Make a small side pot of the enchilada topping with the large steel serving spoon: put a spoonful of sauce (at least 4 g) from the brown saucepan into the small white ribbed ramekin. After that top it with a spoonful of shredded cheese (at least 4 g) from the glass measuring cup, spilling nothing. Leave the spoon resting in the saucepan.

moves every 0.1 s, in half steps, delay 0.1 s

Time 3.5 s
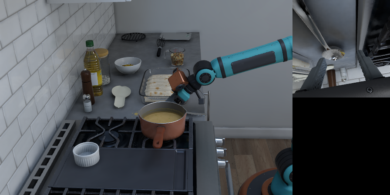C526 R511694614429570508489500401060

hold
R511500505500500500474
R521504508
R536510514
R546514517
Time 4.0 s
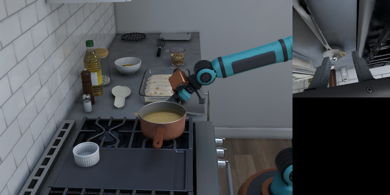C526 R513695615429570508489500401034

R548520519
R544522520500500498500
R531528513
R517530508
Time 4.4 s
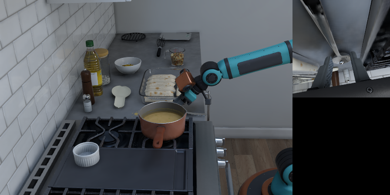C526 R520698618430571508489500401034

R508528503
R504522502
R502512500
hold
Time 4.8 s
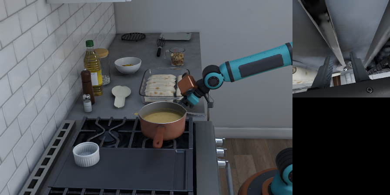C526 R521703618430571508489500401034

hold
hold
R502498500500500500466
hold
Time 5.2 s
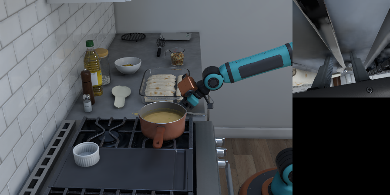C526 R521703618430571508489500401034

hold
hold
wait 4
R502490500
R502482500
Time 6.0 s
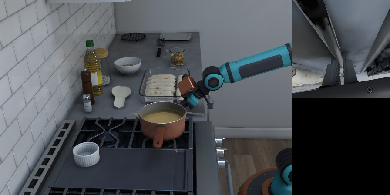C526 R521703618430571508489500401010

R502464500
R502448498
R503424494500498498500
R505406487499498494500
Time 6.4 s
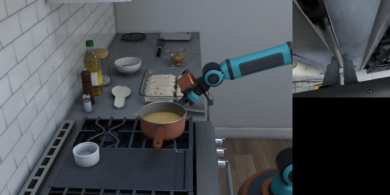C526 R521698618430571508489500401010

R504388479499496490500
R503378472498494484500
R504372461498492482500
R505374453498488478500
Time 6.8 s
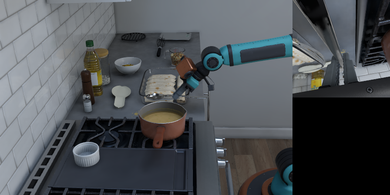C526 R522678614436577506492500400010

R508386441500486476500
R508402425499482474500
R511426408499480472500
R511444392501476470500
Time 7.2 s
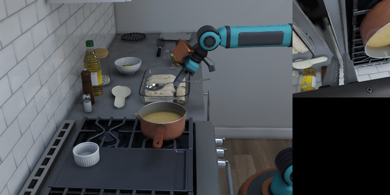C526 R523661603448585500500500400010

R514458382501474470500
R514466380503472468500
R515470388503474472500
R512476402503478474500
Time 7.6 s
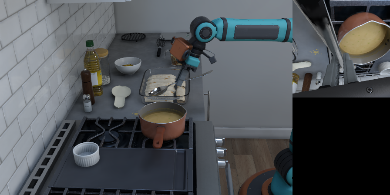C526 R524655587461592496513501401010

R510482425502484480500
R507486447501488486500
R505492469
hold
